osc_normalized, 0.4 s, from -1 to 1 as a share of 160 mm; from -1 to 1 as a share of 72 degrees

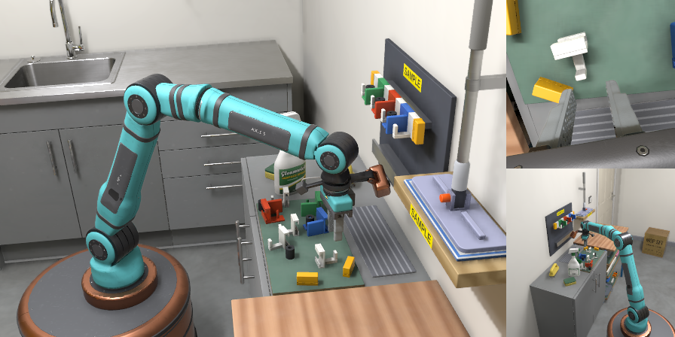R 705 -477 897, 0 1 -100, -9 100 1, 33. Base. Camera 384 -1684 1730, 9 88 -46, 99 -12 -5

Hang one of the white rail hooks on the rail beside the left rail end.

[-0.003, -0.031, -0.061, 0.000, 0.000, 0.000, 0.40, 0.000, 0.000, 0.000]
